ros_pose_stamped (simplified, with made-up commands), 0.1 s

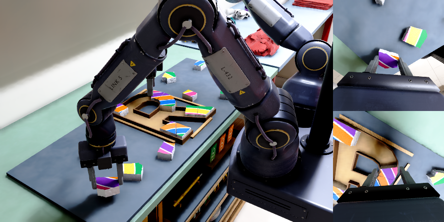R 582 -62 69, 0 0 -100, 51 -86 0, 64. L 384 406 65, 0 0 -100, -69 -72 0, 55. Base. Camera -104 866 675, 47 -71 -52, -83 -55 -1
right_pose: {position: {x: 0.5817, y: -0.0616, z: 0.0688}, orientation: {x: -0.964, y: -0.265, z: 0.000, w: 0.001}}
right_gripper: {position: 0.0636}
left_pose: {position: {x: 0.3840, y: 0.4061, z: 0.0653}, orientation: {x: 0.928, y: -0.372, z: 0.000, w: 0.001}}
left_gripper: {position: 0.0548}
base: {forward: 0.0000, left: 0.0000, turn_left: 0.000}

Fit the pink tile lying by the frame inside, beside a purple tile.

right_pose: {position: {x: 0.5760, y: -0.0665, z: 0.0742}, orientation: {x: -0.968, y: -0.250, z: 0.000, w: 0.000}}
right_gripper: {position: 0.0486}
left_pose: {position: {x: 0.3870, y: 0.3915, z: 0.0893}, orientation: {x: 0.907, y: -0.422, z: 0.002, w: -0.001}}
left_gripper: {position: 0.0508}
base: {forward: 0.0000, left: 0.0001, turn_left: 0.000}
